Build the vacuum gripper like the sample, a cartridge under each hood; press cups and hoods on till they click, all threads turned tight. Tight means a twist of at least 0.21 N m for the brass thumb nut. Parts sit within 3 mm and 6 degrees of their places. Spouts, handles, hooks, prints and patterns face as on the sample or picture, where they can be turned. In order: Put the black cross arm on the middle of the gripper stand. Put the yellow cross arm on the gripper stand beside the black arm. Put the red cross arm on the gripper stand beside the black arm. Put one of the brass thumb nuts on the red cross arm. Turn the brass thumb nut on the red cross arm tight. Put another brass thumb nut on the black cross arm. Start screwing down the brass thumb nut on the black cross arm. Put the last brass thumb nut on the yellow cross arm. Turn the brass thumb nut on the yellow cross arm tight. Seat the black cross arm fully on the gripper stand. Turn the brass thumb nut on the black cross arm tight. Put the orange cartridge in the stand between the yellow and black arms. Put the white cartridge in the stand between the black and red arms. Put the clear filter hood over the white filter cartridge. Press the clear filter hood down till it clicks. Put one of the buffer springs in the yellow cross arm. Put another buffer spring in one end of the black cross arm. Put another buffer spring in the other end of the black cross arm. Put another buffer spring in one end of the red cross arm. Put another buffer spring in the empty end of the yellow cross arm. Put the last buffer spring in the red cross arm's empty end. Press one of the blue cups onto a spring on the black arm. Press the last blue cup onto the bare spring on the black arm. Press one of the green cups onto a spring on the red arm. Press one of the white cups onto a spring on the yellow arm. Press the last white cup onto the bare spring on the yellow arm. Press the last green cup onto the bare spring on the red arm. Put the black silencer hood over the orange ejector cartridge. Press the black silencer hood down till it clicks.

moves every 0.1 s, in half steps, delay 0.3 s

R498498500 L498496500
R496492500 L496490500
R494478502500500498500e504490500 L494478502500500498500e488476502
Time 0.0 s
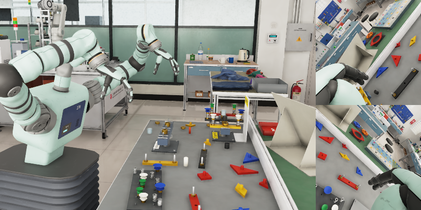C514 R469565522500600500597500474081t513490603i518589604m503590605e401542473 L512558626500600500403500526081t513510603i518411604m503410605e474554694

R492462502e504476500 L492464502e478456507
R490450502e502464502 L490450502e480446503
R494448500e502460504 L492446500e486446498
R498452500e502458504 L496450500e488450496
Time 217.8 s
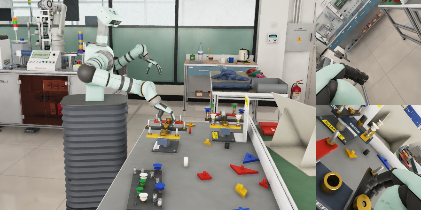C514 R514624644501600500597499477037t509514604i522563605m506564605e422559633 L493593883500600500400500503081t513510603i518411604m503410605e408586896

hold
hold
R499498502501488502500
R497498503501454502500
R498496501501426502500e510472499
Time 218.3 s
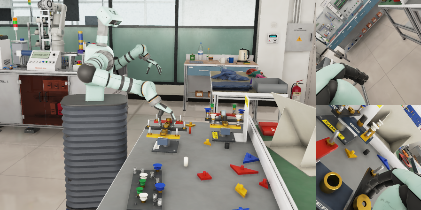C514 R514624644500600500597499477039t512514604i520565605m506565605e422559633 L493593883500600500400500503081t513510603i518411604m503410605e408586896

R499496496500416500500e502528501
R499496496499410498500
R499496502501428498500
R501494504501466498500
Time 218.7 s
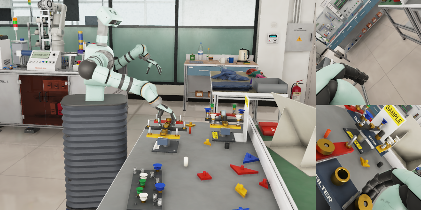C514 R514624644499600499597501524039t512514604i520565605m506565605e423558633 L493593883500600500400500503081t513510603i518411604m503410605e408586896

hold
hold
R496496501500500500500
hold
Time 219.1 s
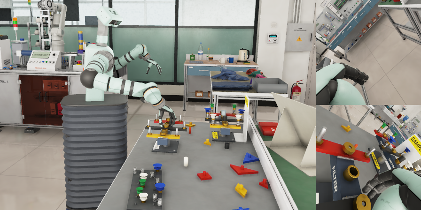C514 R514624644500600500584500554039t512514604i520565605m506565605e425565633 L493593882500600500400500503081t513510603i518411604m503410605e408586896

Rt500503500i500497500m500497500
Rt500505500i500495500m500495500
hold
Rt500505500i500495500m500495500
Rt500504500i500495500m500495500
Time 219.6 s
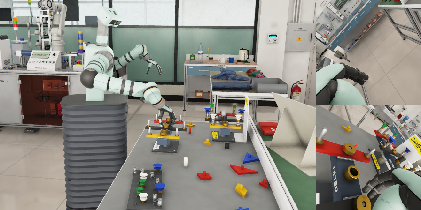C514 R514624644500600500584500554037t512515604i520564605m506564605e425565633 L493593883500600500400500503081t513510603i518411604m503410605e408586896

Rt500499500i500495500m500495500
Ri500495500m500495500
Rt501503500i500499500m500499500
Rt502517496i499493498m499494497
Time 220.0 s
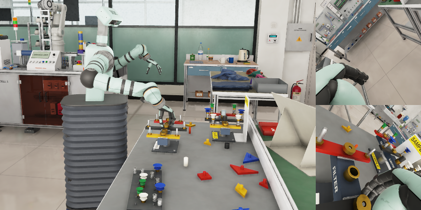C514 R514624644500600500584500554027t512519605i520558605m506558605e424565633 L493593883500600500400500503081t513510603i518411604m503410605e408586896

Rt503529490i498488495m499489494
R498498501500504500500t504535486i497484494m499485493
R498496501500524500500t503533486i497484494
R498496499500544500500t502526491i498487496m499488496
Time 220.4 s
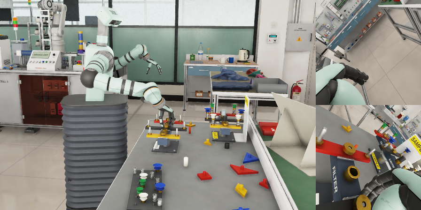C514 R514624644500600500584500554023t513520604i520555605m505556605e425565633 L493593883500600500400500503081t513510603i518411604m503410605e408586896

R498496499500552500500t502525491
R499496498500554500500t505528489i498486495m499485494
R499498498500552500500t508530488i497484495m500484493e504464499
R500498500500552500500t510532486i497484494m500483492
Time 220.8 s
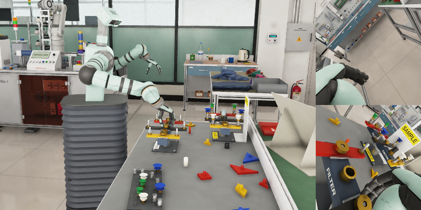C514 R513624644500600500596500529021t509522604i521555605m505556605e423558633 L493593883500600500400500503081t513510603i518411604m503410605e408586896

R499496498500554500500
R497496497499550498500t514532486
R497496497499530498500t517531487
hold
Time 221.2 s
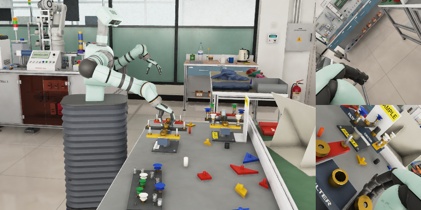C514 R514624645499600500599501490019t503523603i522552604m505556605e423554633 L493593883500600500400500503081t513510603i518411604m503410605e408586896

Rt518530487i495484494
hold
Rt513522493i496487496m500490496
Rt504507499i500496499m500497499
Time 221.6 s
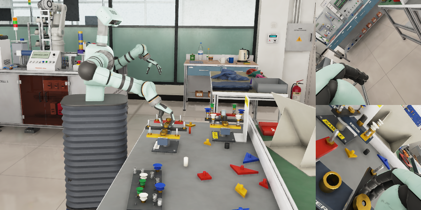C514 R514624644500600500597500477018t504524603i522554605m505554604e423556633 L493593882500600500400500503081t513510603i518411604m503410605e408586896

Rt500499500i501500500m500501500
Rt500499500i501501500m500501500
Rt501498500i500502500m500501500
Rt501498500i500502500m500502500
Rt503493500i500506500m500506500
Rt507489501i499510500m500512500
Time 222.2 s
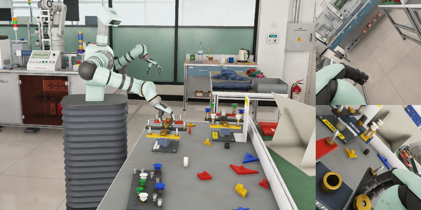C514 R514624644500600500597500477022t503522603i523556605m505556605e423556633 L493593883500600500400500503081t513510603i518411604m503410605e408586896

Rt507491501i498508500m500511500
Rt506495501i498505500m500505500
hold
Rt502500500i499501500
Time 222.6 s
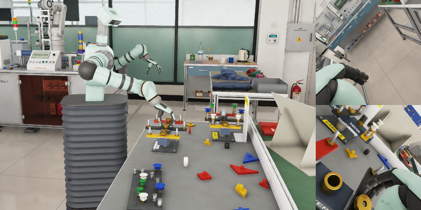C514 R514624644500600500597500477037t507514604i522563605m505564605e423556633 L493593883500600500400500503081t513510603i518411604m503410605e408586896

hold
Rt501501500
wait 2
R498492501
R498476501
R503458503
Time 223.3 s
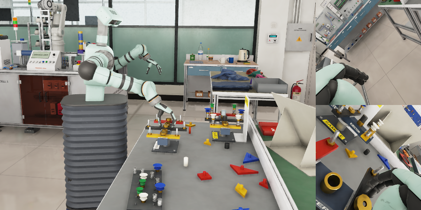C514 R514624644500600500597500477042t512512604i520566605m505567605e423556633 L493593883500600500400500503081t513510603i518411604m503410605e408586896

R517442514
R528434523
R530452523
R524476518
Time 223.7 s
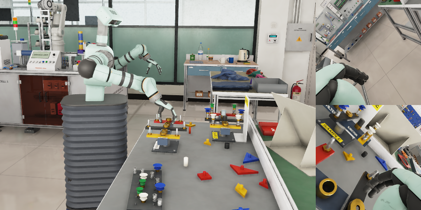C514 R515616645500600500597500477042t512512604i520567605m505567605e424552633 L493593883500600500400500503081t513510603i518411604m503410605e408586896

R514490511
hold
hold
hold
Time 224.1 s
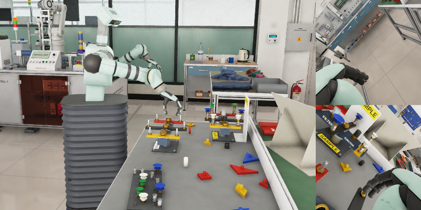C514 R521610649500600500597500477042t512512604i520567605m505567605e429548633 L493593883500600500400500503081t513510603i518411604m503410605e408586896

Re498512499
R498498499e493546498
Re485588500 Le500502500
Re490614507
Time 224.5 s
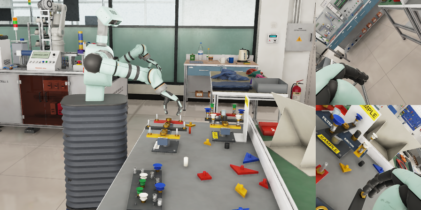C514 R521610649500600500597500477042t512512604i520567605m505567605e429549633 L493593883500600500400500503081t513510603i518411604m503410605e408586896

Re497622518
Re507624529
Re516622541
R499496502e526618555
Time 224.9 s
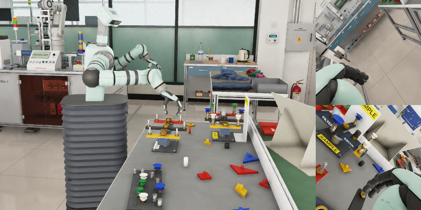C514 R521610649500600500597500477042t512512604i520567605m505567605e427571634 L493593883500600500400500503081t513510603i518411604m503410605e408586896

Re538610564
Re547600574
Re556590584
Re566578591
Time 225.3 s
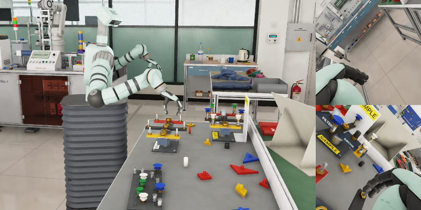C514 R521610649500600501597500477042t512512604i520567605m505567605e432597646 L493593883500600500400500503081t513510603i518411604m503410605e408586896

Re555554575
hold
hold
hold
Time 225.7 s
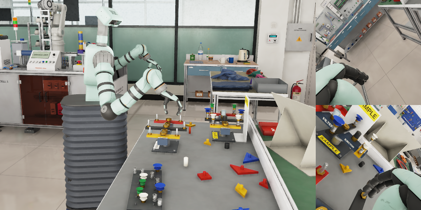C514 R521610650501600501597500477042t512512604i520567605m505567605e445614664 L493593883500600500400500503081t513510603i518411604m503410605e408586896

hold
hold
Rt500498501i499503501m500497499
Rt500491501i497510501m499484491
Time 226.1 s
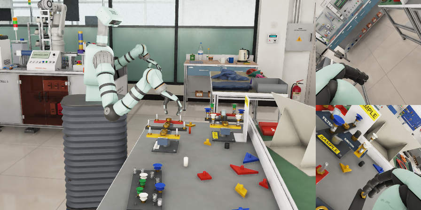C514 R521610649500600500597500477042t512512604i520567605m505567605e445614665 L493593883500600500400500503081t513510603i518411604m503410605e408586896

Rt500484501i495517500m499472475
Rt501481499i495519498m500473467
Rt500485498i495513497m501484467
Rm501495482
Rt500496499m501499493
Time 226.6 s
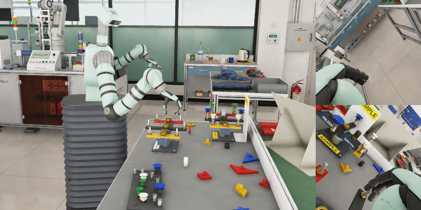C514 R521610649500600500597500477049t512501606i517579606m504546590e445614665 L493593883500600500400500503081t513510603i518411604m503410605e408586896

Rm500500496
hold
hold
hold
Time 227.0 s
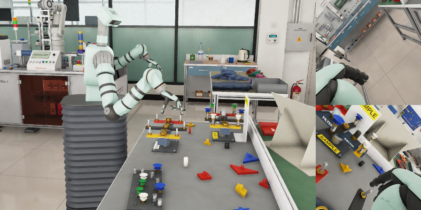C514 R521610649500600500597500477059t512490604i513588604m505536566e445614665 L493593883500600500400500503081t513510603i518411604m503410605e408586896

R506492513500504500500t500501500i500495501
R515490531500508500500t500507501i500487502e522502512
R529498556500512500500t500512501i500483501e533508528
R541510577500516500500t500515501i500485501e541512540
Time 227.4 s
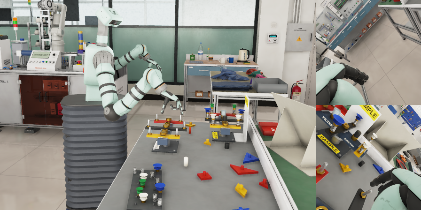C514 R521610650500600500597500476060t513490603i513589604m505536563e446614665 L493593883500600500400500503081t513510603i518411604m503410605e408586896

R546518585500520500500t500513500i500488500
R546524585500520500500t500512500i500494500
R545530583500518500500t500506500i500496500
R544536581501518498500t500505500
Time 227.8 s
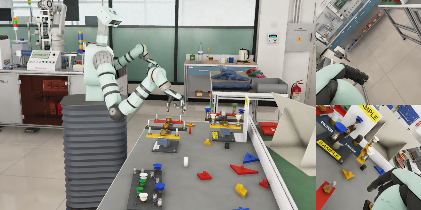C514 R529611663500600500594500466039t513502605i513571605m505536563e454617673 L493593883500600500400500503081t513510603i518411604m503410605e408586896

R542542579501518498500t500502500i500496500
R539546576500518500500t501513499i501486498m500500498
R536552567500518500500t500501500i500499500m500501500
R531558556502518499500i500503500
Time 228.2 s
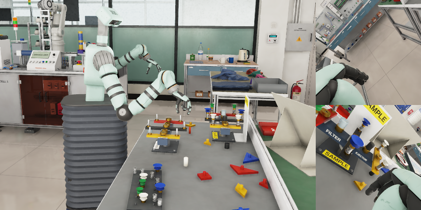C514 R538617680500600500589500454028t513510605i513566605m505536563e460619682 L493593883500600500400500503081t513510603i518411604m503410605e408586896

R518548534501512498500t499496500m500500501
R506534513499508498500t500498500
R499516502
hold
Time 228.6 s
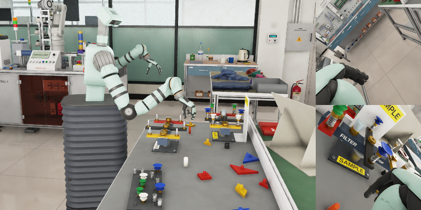C514 R547631696499600500581500441023t513514604i513563605m505537562e464620692 L493593883500600500400500503081t513510603i518411604m503410605e408586896

hold
hold
hold
R499498498
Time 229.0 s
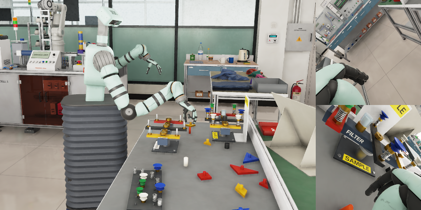C514 R547634697500600499579500439025t513513604i513565605m505536562e463621693 L493593883500600500400500503081t513510603i518411604m503410605e408586896

R499498496
R499498496e502496491
hold
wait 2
R501510502t500506500i500495500
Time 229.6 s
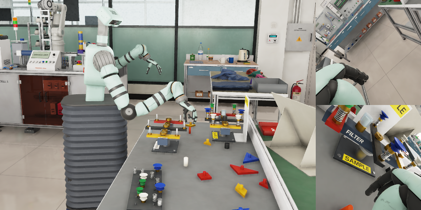C514 R548634697500600499579500439025t513513604i513565605m505536562e463620692 L493593883500600500400500503081t513510603i518411604m503410605e408586896

R501524504502500499500
R501530502
R498530501t500504500i500496500
R498526499t500504500i500496500
